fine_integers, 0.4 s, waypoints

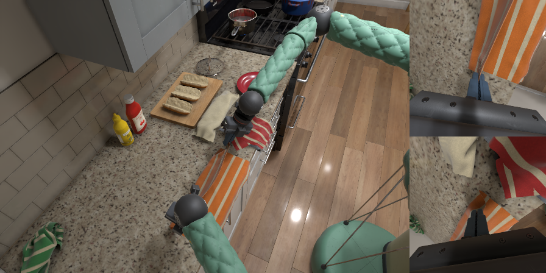R 804 3 521, 37 26 -89, -72 -53 -45, 2. L 850 376 521, 34 -10 -94, -93 13 -35, 2. Base. Camera 594 642 1366, 28 -58 -76, -94 -34 -8
80366,329,52068,-24163,12302,-3007,183,84971,37570,52116,-18983,22053,-4446,188,0,0,0

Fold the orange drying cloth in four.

76385,905,50274,-24463,10340,-5155,0,81006,38266,50501,-17763,20780,-6573,0,-39,7,3
